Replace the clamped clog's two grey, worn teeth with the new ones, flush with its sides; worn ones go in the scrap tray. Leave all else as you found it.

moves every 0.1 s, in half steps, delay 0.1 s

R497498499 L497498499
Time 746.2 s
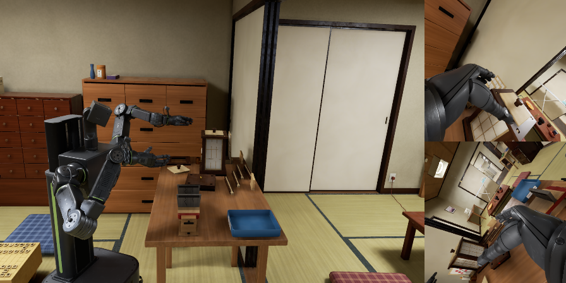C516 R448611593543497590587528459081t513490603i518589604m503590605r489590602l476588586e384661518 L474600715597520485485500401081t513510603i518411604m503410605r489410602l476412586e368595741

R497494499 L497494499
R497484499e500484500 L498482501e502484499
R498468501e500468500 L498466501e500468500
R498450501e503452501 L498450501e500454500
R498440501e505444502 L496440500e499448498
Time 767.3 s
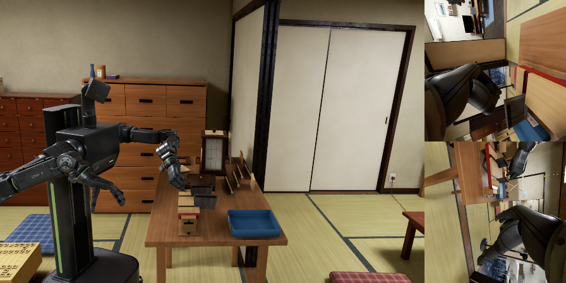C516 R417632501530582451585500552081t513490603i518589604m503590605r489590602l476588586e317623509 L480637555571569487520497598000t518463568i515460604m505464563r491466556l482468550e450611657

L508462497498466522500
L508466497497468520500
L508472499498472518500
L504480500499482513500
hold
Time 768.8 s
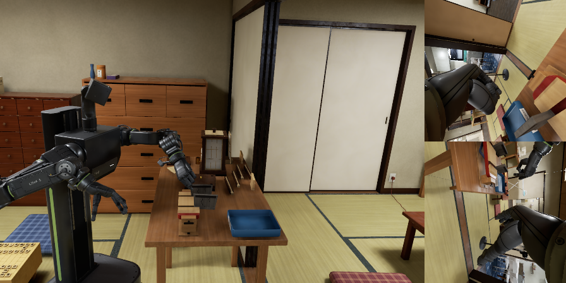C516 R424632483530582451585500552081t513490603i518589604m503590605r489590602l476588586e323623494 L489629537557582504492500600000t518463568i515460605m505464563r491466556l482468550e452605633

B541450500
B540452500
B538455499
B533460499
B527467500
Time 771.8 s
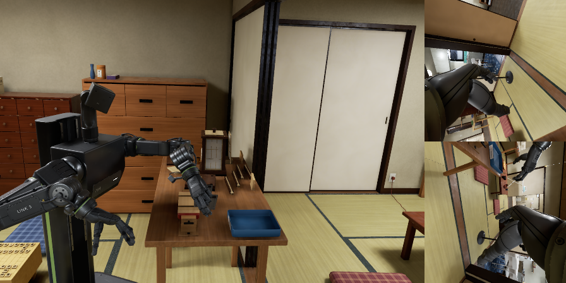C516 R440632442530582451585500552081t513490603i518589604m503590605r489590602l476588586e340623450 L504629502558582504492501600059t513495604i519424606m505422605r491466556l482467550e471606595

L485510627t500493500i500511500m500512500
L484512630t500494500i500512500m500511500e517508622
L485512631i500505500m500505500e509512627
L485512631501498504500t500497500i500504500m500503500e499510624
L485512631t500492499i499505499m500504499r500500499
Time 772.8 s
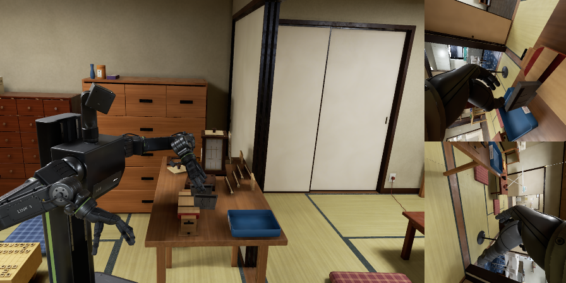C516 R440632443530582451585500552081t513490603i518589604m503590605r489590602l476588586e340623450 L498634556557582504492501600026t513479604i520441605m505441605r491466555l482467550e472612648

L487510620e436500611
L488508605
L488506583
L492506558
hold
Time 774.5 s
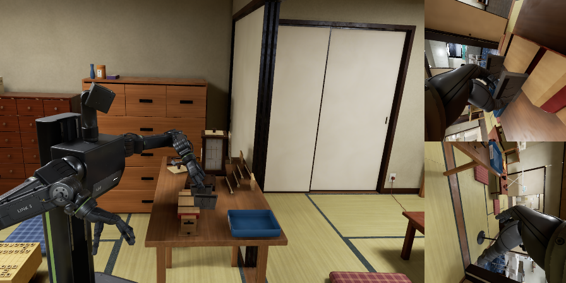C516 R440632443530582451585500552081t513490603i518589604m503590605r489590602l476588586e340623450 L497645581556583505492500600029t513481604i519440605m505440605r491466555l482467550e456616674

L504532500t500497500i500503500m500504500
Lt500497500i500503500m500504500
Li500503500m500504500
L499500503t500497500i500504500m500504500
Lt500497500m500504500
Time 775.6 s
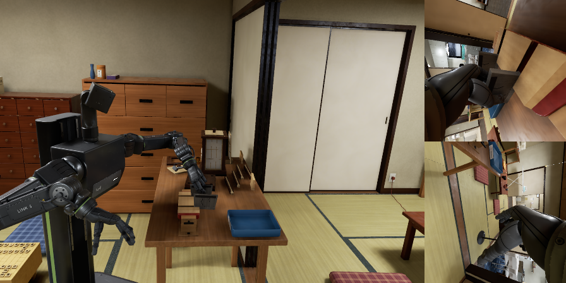C516 R440632443530582451585500552081t513490603i518589604m503590605r489590602l476588586e340623450 L498650581556582505492500600011t513472604i520449605m505448605r491466555l482467550e455618674

Lt502485494i499510497m500509496r500500499l500500499
Lt505469483i497518493m499517492r500500498l500500498
Lt507460472i496524488m498522488r500500497l501500498
L498498501m498520488l501499498
Lm498520488r500500498l501499498
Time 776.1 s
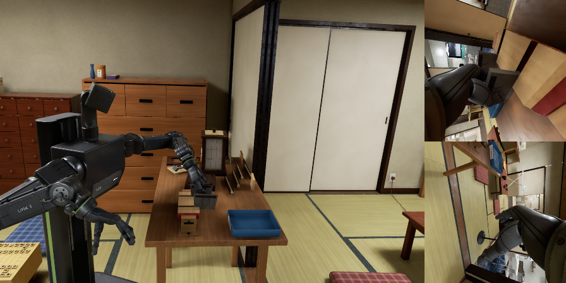C516 R440632443530582451585500552081t513490603i518589604m503590605r489590602l476588586e340623450 L498650581556582505492500600005t513468603i519450605m506450604r491466553l482467547e455618674

Lr500500498l500500498
L497498499r500500498l500500498
hold
Lr500499498l500499498
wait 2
L499496496508500499500r500499498l500499499
L500494494513500500500
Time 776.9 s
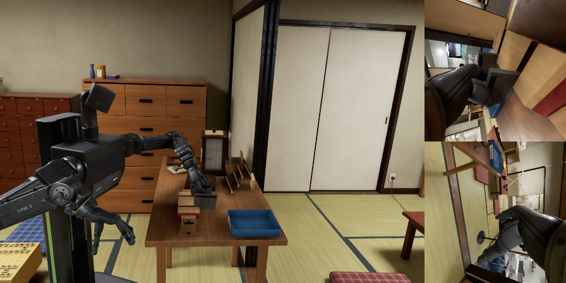C516 R440632443530582451585500552081t513490603i518589604m503590605r489590602l476588586e340623450 L498650581556582505492500600005t513468603i520450605m506450604r492466549l482466544e455618674

L503492501499500498500
L503492509482500498500
L506492504491500499500
L509492497508498499500
L512494498504498499500
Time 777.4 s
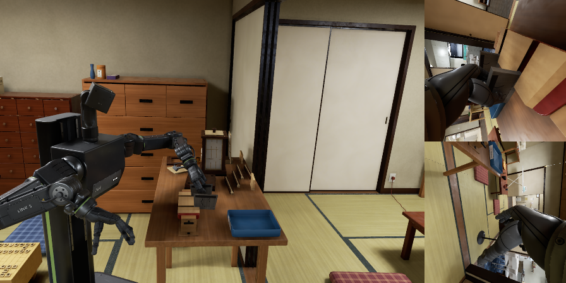C516 R439632443530582451585500552081t513490603i518589604m503590605r489590602l476588586e340623450 L499649581557582504492501600005t514468603i520450605m506450604r492465547l482465543e455618675

L513494506489498498500
L512494504495500498500
L511494496511500500500
L511494500506500498500
L511494507489498498500
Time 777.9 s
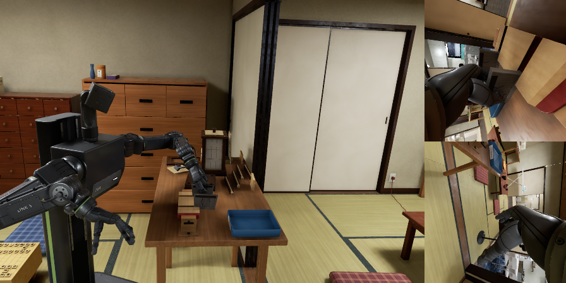C516 R439632443530582451585500552081t513490603i518589604m503590605r489590602l476588586e340623450 L500650581556582506492498600006t515469603i520451605m506451604r492465547l482465543e456618673

L514494503495498498500
L512494498510498498500
L511494500504500499500
L511494507489500498500
L514494503495500498500
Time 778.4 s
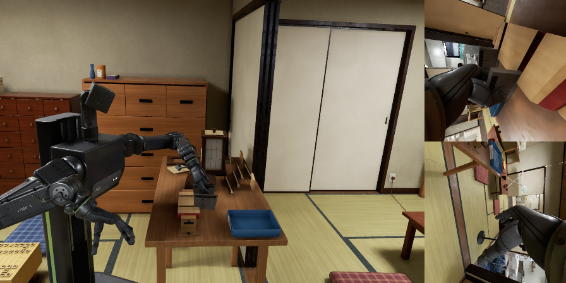C516 R440632443530582451585500552081t513490603i518589604m503590605r489590602l476588586e340623450 L502649581557582506492499600005t514469603i520451605m506451604r492465547l482465543e457619673

L511496496511498500500t504461473r500499499e517488483
L508496499504500500500e508492493
L508496505489500498500
L510494505493500498500
L510496498511498500500
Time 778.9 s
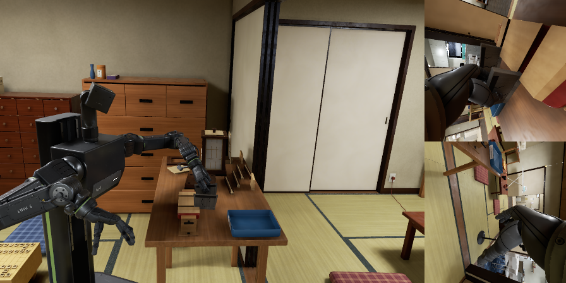C516 R440632443530582451585500552081t513490603i518589604m503590605r489590602l476588586e340623450 L504649581557582503492502600005t513469603i520451605m506450604r492464547l482465543e456618673

L508498499504498500500
L507496506487500499500
L505496513480500497500
hold
hold
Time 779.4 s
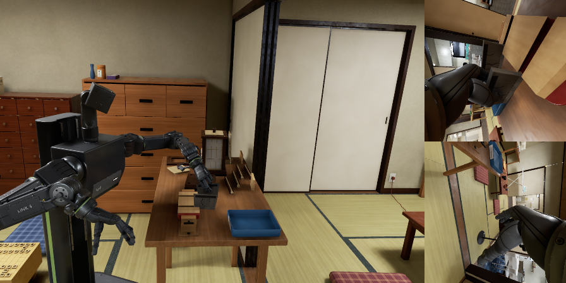C516 R440632443530582451585500552081t513490603i518589604m503590605r489590602l476588586e340623450 L506649582557582500492506599005t513468603i519451605m506450604r492464547l482465543e455618674

hold
hold
hold
hold
hold
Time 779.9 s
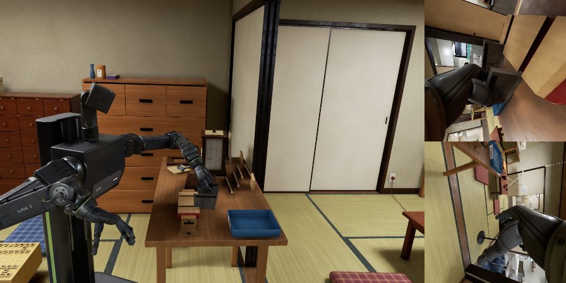C516 R440632443530582451585500552081t513490603i518589604m503590605r489590602l476588586e340623450 L506649582558582499491507599005t512468603i519451605m506450604r492464547l482465543e454619675

L497498503
hold
hold
hold
L499500498507500502500t505463476i497521490m498519490
L502500495515500501500t504468481i497518491m498516491
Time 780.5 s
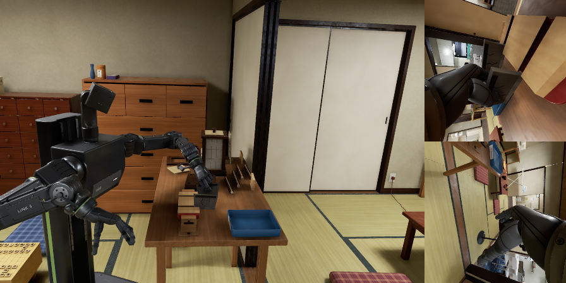C516 R440632443530582451585500552081t513490603i518589604m503590605r489590602l476588586e340623450 L506649583558582499491507599005t513468603i519451605m506450604r492464547l482465543e454619675

L503500490520500501500t503471485i498516493m499514493
L505498492518500502500t502474487i498515494m499513494
L505498502500500500500t501476488i496513495m498512494
L504496511484500497500t501477489i497511495
L505498509489500498500t502478490m499511494
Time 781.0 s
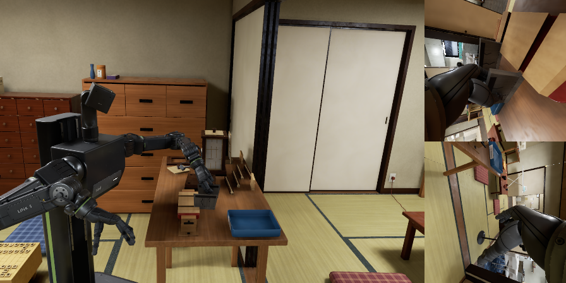C516 R440632442530582451585500552081t513490603i518589604m503590605r489590602l476588586e340623450 L507649581557582508491497600006t512469603i521451605m505450605r492464547l482465543e458618671

L506498500504500500500
L508498497t503479491i498511496m500511495
L508498499503500501500m500510495
hold
hold
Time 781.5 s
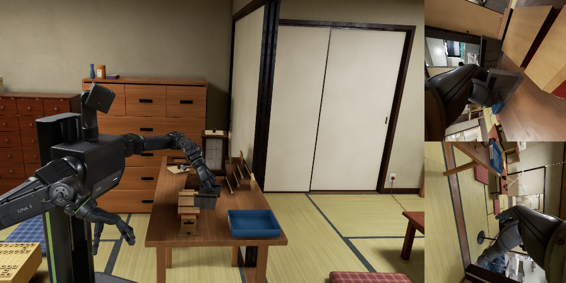C516 R440632442530582451585500552081t513490603i518589604m503590605r489590602l476588586e340623450 L509649582557582506491499600007t512469604i519451605m505450605r492464547l482465543e458618672

hold
hold
Lt502480492
hold
hold
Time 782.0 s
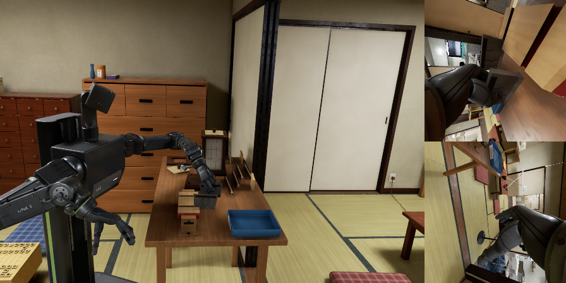C516 R440632443530582451585500552081t513490603i518589604m503590605r489590602l476588586e340623450 L509649582557582505491500600007t512470604i519451605m505450605r492464547l482465543e457618672

L516472492499502498500t502483493i499509496m500508496
L534444481499504498500t502485494i499507497m500507497
L552422462500508500500t502487495m500506497
L558416444500510500500t502488496i499506498m500506498
L565428429500514500500t501489496m500505498
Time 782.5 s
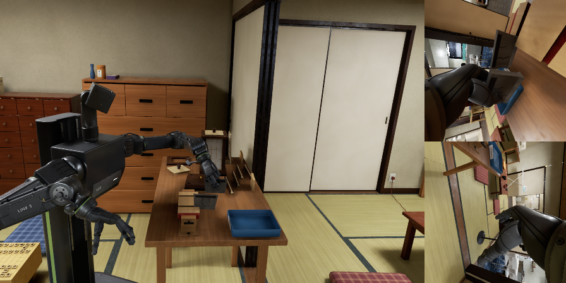C516 R440632443530582451586500552081t513490603i518589604m503590605r489590602l476588586e340623450 L515640578557582503494500600007t512470604i519450605m505450605r492464547l482465543e461616668

L569446421499514498500e553476408
L569468421499514498500e547484408
L566488424499514498500t501490497i500505499e540492411
L567514426499514498500i500505498e534504408
L568536424499514498500
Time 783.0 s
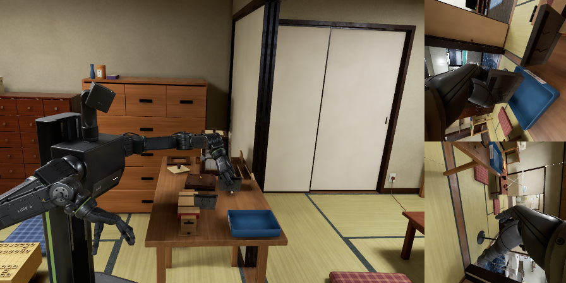C516 R440632443530582451586500552081t513490603i518589604m503590605r489590602l476588586e340623450 L530632561556583497505500600008t512470604i520450605m505449605r492464547l482465543e471612649

L567560426499514498500
L562576430499512498500i499504499
L553584442499510498500
L545582454499508498500
L528558473
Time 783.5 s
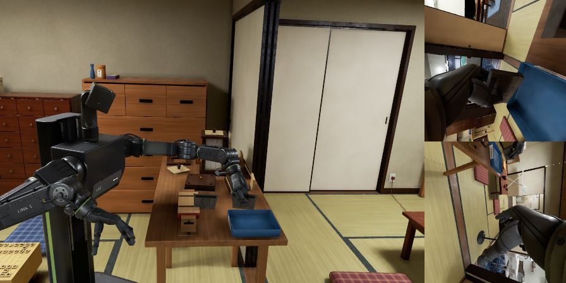C516 R440632442530582451586500552081t513490603i518589604m503590605r489590602l476588586e340623450 L544645545556583492515500599008t512470604i520450605m505449605r492464547l482465543e476617628

L513530489
L502510499
L497502503499500498500
L497500503
hold
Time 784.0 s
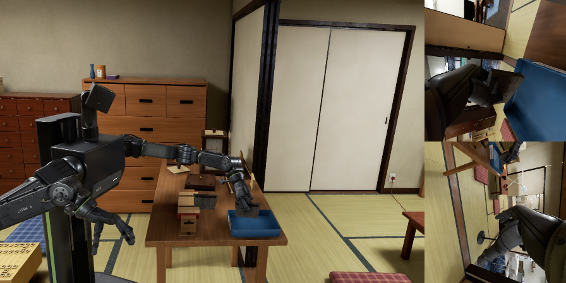C516 R440632443530582451585500552081t513490603i518589604m503590605r489590602l476588586e340623450 L547651543556582491516500599008t512470604i520450605m505449605r492464547l482465543e476621621

hold
L500526504494498502500
L500552506491494505500
L500570506491494505500t502490497i499505498
L500566504492496503500
L499552503
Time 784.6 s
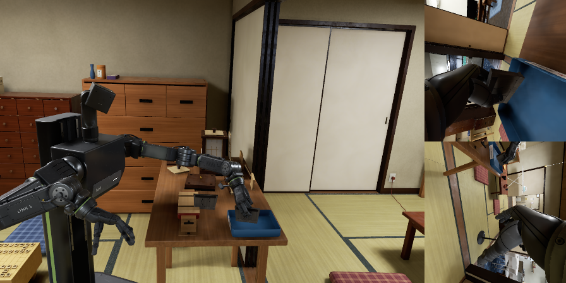C516 R440632443530582451585500552081t513490603i518589604m503590605r489590602l476588586e340623450 L547658543555583489514504599008t512470604i520450605m505449605r492464547l482465543e475625622

L497538503
L497520503
hold
hold
hold
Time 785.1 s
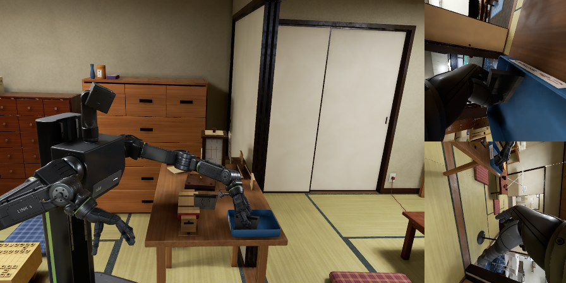C516 R440632443530582451585500552081t513490603i518589604m503590605r489590602l476588586e340623450 L547666543555583488513506599008t513470604i520450605m505450605r492464547l482465543e474630622

Lt501492498i499504499m499503499
L498498501t500497500i500501500m500501500
Lt500501500i500499500m500499500
Lt500501500i500499500
Lt500502500i500498500m500498500
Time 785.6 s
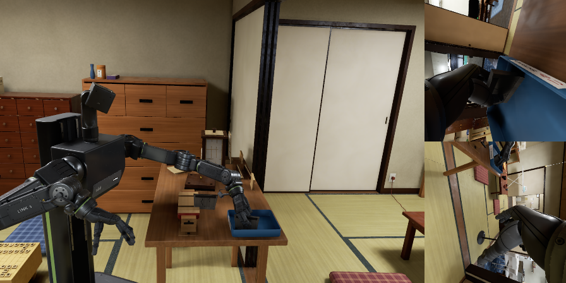C516 R440632443530582451585500552081t513490603i518589604m503590605r489590602l476588586e340623450 L547666543555583488513506599011t512472605i520449605m505448605r492464547l482465543e474630622

Lt500502500i500498500m500497500
Lt500506500i500494500m500494500r500501501l500500501
Lt500509500i500492500m500492500l500500502
Li500493500r500500504l501502504
Lr500501503l501503504
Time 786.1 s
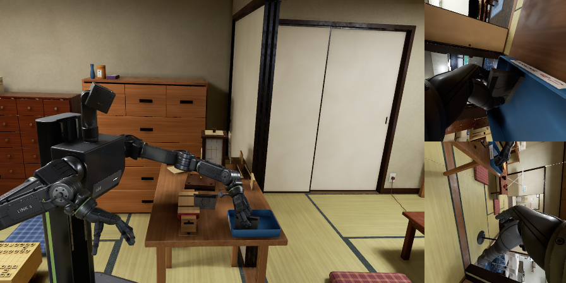C516 R440632443530582451585500552081t513490603i518589604m503590605r489590602l476588586e340623450 L547666543555583488513506599025t512479605i520442605m505441605r492465548l481465544e474630622

Lt500502500r500501506l501501504
Ll500500503
Lr500500504
hold
Lr500500501
hold
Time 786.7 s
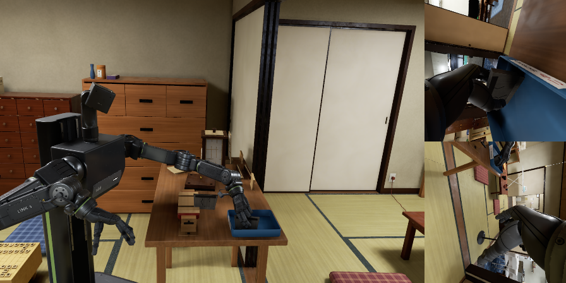C516 R440632443530582451585500552081t513490603i518589604m503590605r489590602l476588586e340623450 L547666543555583488513506599030t512482605i520439605m505439605r492466555l482467550e474630622

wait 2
L493478505e505482507
L487454505
L481432507
L475424507
L455416510501498502500
L433410516
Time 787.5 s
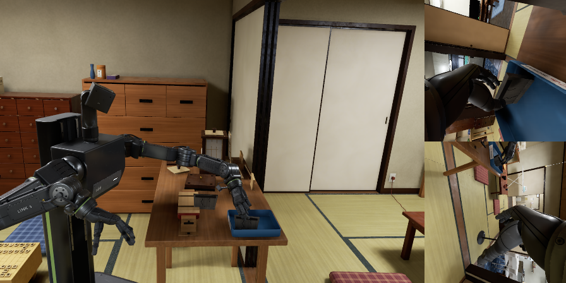C516 R440632443530582451585500552081t513490603i518589604m503590605r489590602l476588586e340623450 L544657543555583488513506599030t512482605i520439605m505439605r492466555l482467550e475625626

L410412521501496502500
L398416523
L390426526501494502500
L384436528503492501500e487462558
L380460534505484502500e486468554
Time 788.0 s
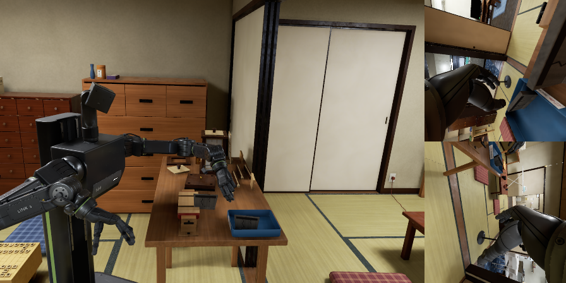C516 R440632443530582451585500552081t513490603i518589604m503590605r489590602l476588586e340623450 L526639547555583490510505599030t512482605i520439605m505439605r492466555l482467550e474617640

L382488539506478504500e486480548
L403522538507474506500e488494536
L429546533507476506500
L461560521504484505500
L485562512503492503500t500496500i500503500m500503500
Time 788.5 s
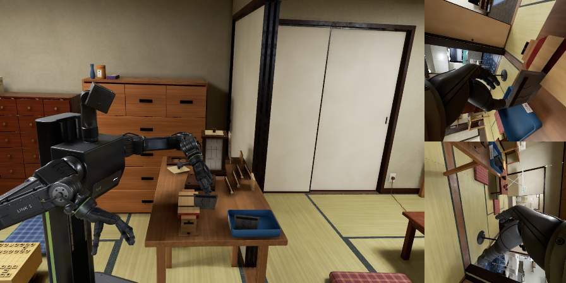C516 R440632443530582451585500552081t513490603i518589604m503590605r489590602l476588586e340623450 L504637555554584501495501600030t512482605i520439605m505439605r492466555l482467550e471613650

L503560508t500494500i500505500m500505500
L510554505i500505500m500505500
L508538504t500495500i500505500m500505500
Lt500495500i500505500m500505500
Lt500495500i500505500m500505500
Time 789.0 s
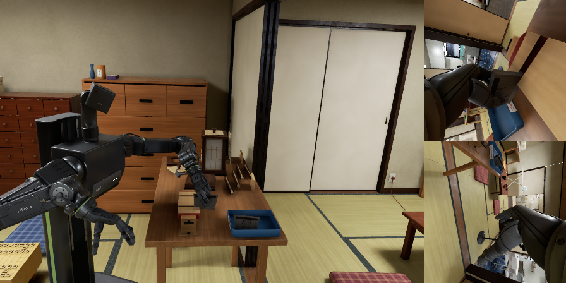C516 R440632443530582451585500552081t513490603i518589604m503590605r489590602l476588586e340623450 L503650556553585505492500600019t512476605i520445605m505444605r492466555l482467550e470619651

Lt500495500i500505500m500505500
Lt500495500i500505500m500505500
Lt500499500m500503500
Lt501488496i499505498m500505498r500500499
Lt503477490i498510496m499509495r500500497l500500498
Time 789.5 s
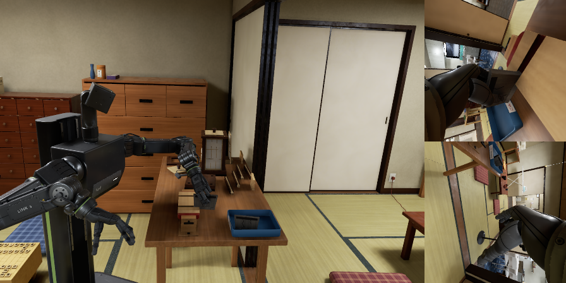C516 R440632443530582451585500552081t513490603i518589604m503590605r489590602l476588586e340623450 L503650556553585505492500600009t512472605i521450606m505450606r492466555l482467550e470619651

Lt504470484i497514493m499513492l501500498
Lt504472486
Lt504471486i496515494m499514493r500500498l501499498
Lr500500498l500500498
Li497515494r500500498l500500498
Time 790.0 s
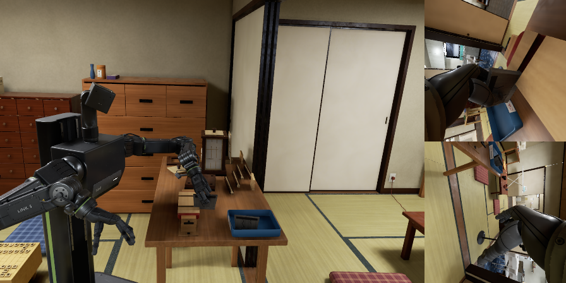C516 R440632443530582451585500552081t513490603i518589604m503590605r489590602l476588586e340623450 L503650556553585505492500600006t513470604i520451605m506451605r492466552l483467547e470619651

hold
Lr500500498l500500498
hold
hold
L501498502r500499498l500499499
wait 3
L504494500500500494500t504472486r499499499l500499499
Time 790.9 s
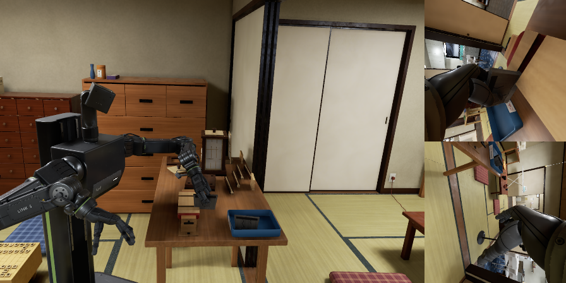C516 R440632443530582451585500552081t513490603i518589604m503590605r489590602l476588586e340623450 L504650556553585505492500600006t512470604i519451605m506451605r492465547l482466543e470619651

L509490501500500489500
L516490503
L523494504
L530496506
L534498505
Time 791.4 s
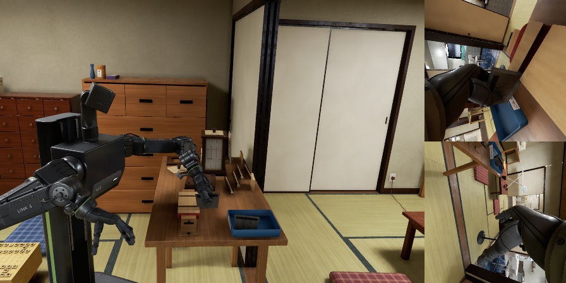C516 R440632443530582451585500552081t513490603i518589604m503590605r489590602l476588586e340623450 L507649556557582505492500600006t512470604i519451605m506451605r491464547l482465542e470619651

L525498504
hold
L501498502499498498500
hold
hold
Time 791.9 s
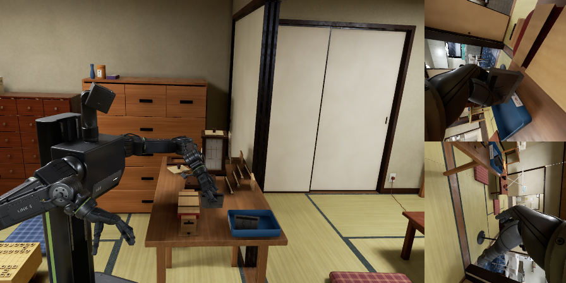C516 R440632443530582451585500552081t513490603i518589604m503590605r489590602l476588586e340623450 L511649557557582505491500600006t512470604i519451605m506451605r491464547l482465542e471619650

L499498503
L505496502500502500500t503474488i499514494m499513493r500499500
L532490505500504500500t502478491i499512496m499511495
L564484506500506500500t502481492i499510496m499510495
L597492509500508500500t501482494i498508497m499509496
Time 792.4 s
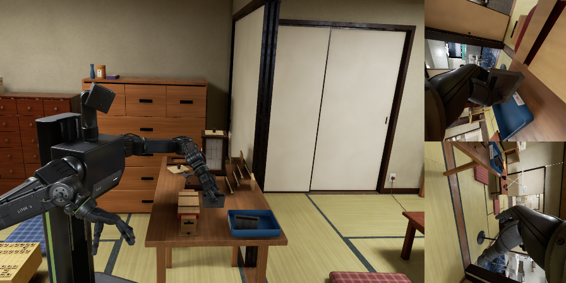C516 R440632443530582451585500552081t513490603i518589604m503590605r489590602l476588586e340623450 L514648557557582504492500600007t512470604i521451606m506451605r491464547l482465542e471619650

L617502510500510500500t501484494i498507497m499509496
L626512511499512498500t501485494m499508496
L626516511499514498500t502485495i499506498
L610514510499512498500t502486495
L589512510499510498500m499507497e513504444
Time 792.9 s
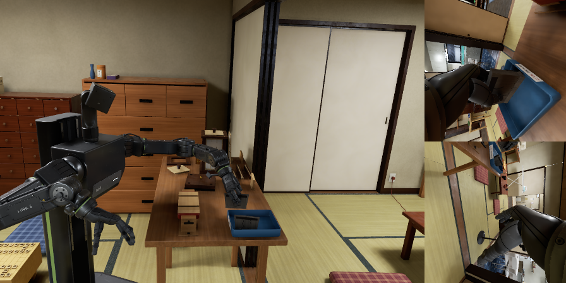C516 R440632443530582451585500552081t513490603i518589604m503590605r489590602l476588586e340623450 L539650558557582500501500600007t512471605i520451605m506451605r491464547l482465542e473619643

L553506506
L525502504t501486496
Lt501487496
hold
hold
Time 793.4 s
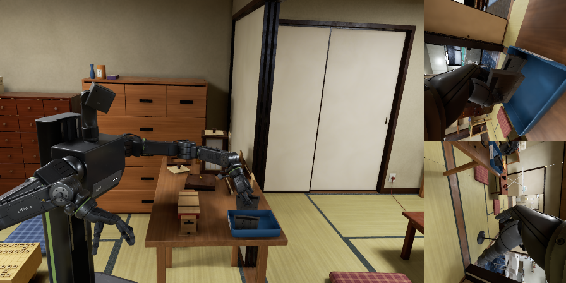C516 R440632443530582451585500552081t513490603i518589604m503590605r489590602l476588586e340623450 L549651559557582498504500600007t512471605i521451605m505451605r491464547l482465542e475619636

L499524503496498501500
L501550504492498503500
L502568506
L500568504497498503500
L499556503
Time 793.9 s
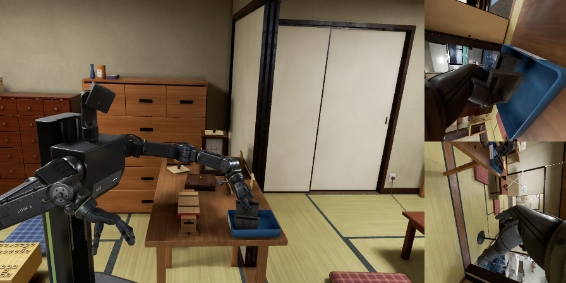C516 R440632443530582451585500552081t513490603i518589604m503590605r489590602l476588586e340623450 L549659559556583496503503600007t512471605i521451605m505451605r491464547l482465542e474623636

L499538503498498501500
L499520503
hold
hold
hold
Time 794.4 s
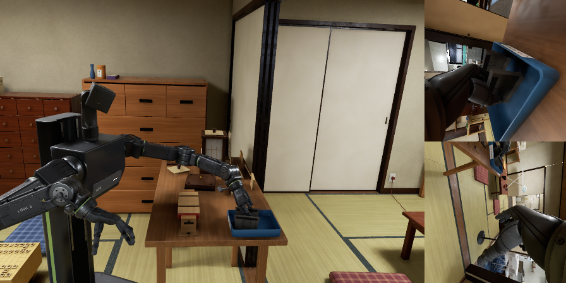C516 R440632443530582451585500552081t513490603i518589604m503590605r489590602l476588586e340623450 L549666559556583496502504600007t512471605i521451605m505451605r491464547l482465542e474628635

Lt501490497i499504499m500505498
Lt500497499i500501499m500502499
Lt500501500i500499500m500499500
Lt500501500i500499500m500499500
Lt500502500i500498500m500498500
Lt500502500i500498500m500498500
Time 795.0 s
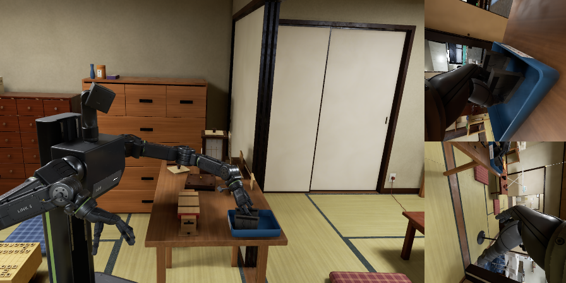C516 R440632443530582451585500552081t513490603i518589604m503590605r489590602l476588586e340623450 L549666559556583496502504600011t512473605i521450606m505449606r491464547l482465542e474628635

Lt500505500i500495500m500495500r500501501l500501501
Lt501509500i500490500m500490500l501502502
Lm500492500r500502505l500501503
Li499495500r500501503l501502504
Lr500501502l500501505
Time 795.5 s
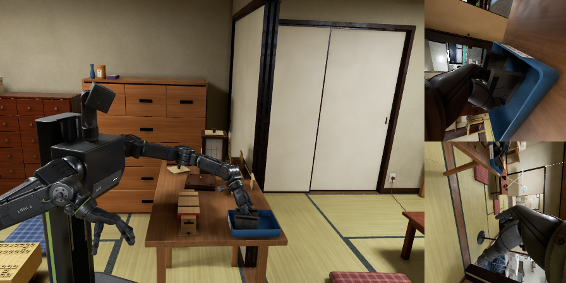C516 R440632443530582451585500552081t513490603i518589604m503590605r489590602l476588586e340623450 L549666559556583496502504600028t513481605i521441605m505440606r491465549l482466544e474628635

Lr500500504
hold
Lr500500504l501500501
Lr500500502l501500501
hold
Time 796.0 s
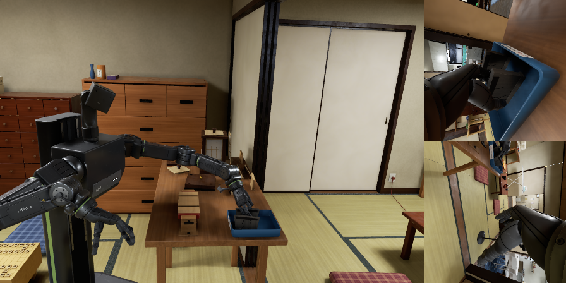C516 R440632443530582451585500552081t513490603i518589604m503590605r489590602l476588586e340623450 L549666559556583496502504600031t513483605i520439606m505439606r492466555l482467549e474628635

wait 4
L492478503
L486454503
L481430505e504462518
L480422510500498500500
L490436536500484500500
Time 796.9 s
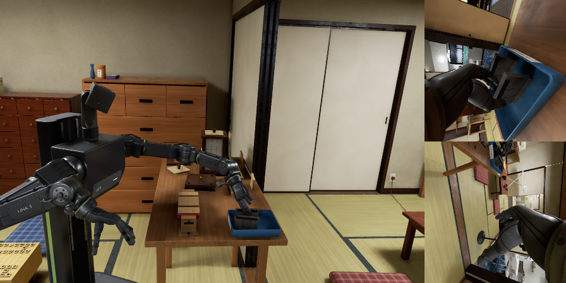C516 R440632443530582451585500552081t513490603i518589604m503590605r489590602l476588586e340623450 L547658560556583496502503600031t513483605i520439606m505439606r492466555l482467550e474625638

L502454563501468502500
L513478587501458502500
R499498503 L520488595500454500500
L523498596502454499500
L522500594502452499500
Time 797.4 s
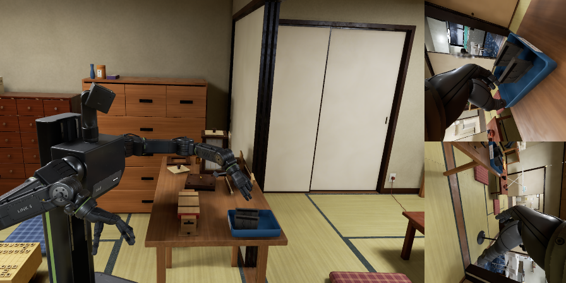C516 R440632443530582451585500552081t513490603i518589604m503590605r489590602l476588586e340623450 L549651575555583510477503597031t513483605i520439606m505439606r492466555l482467550e472619647

L522500594503452501500
L522500594502452499500
L523500596502454499500e488494526
L523500596502454499500e492490520
L522500594503454501500
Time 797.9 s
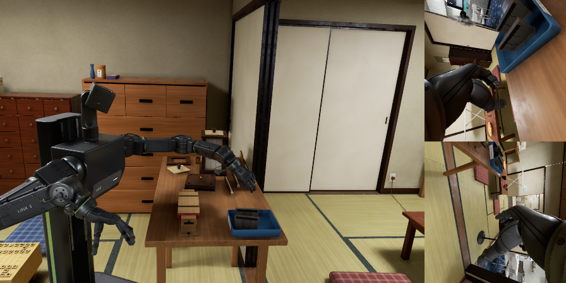C516 R440632443530582451585500552081t513490603i518589604m503590605r489590602l476588586e340623450 L554651596547583529445502583031t513483605i520439606m505439606r492466555l482467550e469618655

L525500595502452499500
L525498595502452499500
L525498595502452499500
L523500596502452499500
L525500595502452499500
